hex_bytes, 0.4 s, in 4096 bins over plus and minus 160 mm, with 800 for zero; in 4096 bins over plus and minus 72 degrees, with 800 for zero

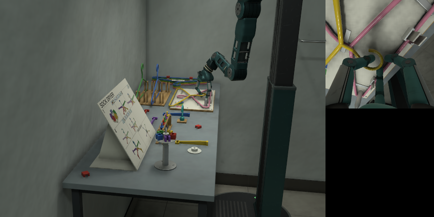R 274 650 2326, 3 100 -1, 99 -3 -16, 28, tips 0 -22 153, 19 11 153, -19 11 153. Base. Camera 1528, 0 30 95, 100 -1 0

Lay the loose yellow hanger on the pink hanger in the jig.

7F97E46697FF7F47F2C8F8007E58028158118007EB811800800800800
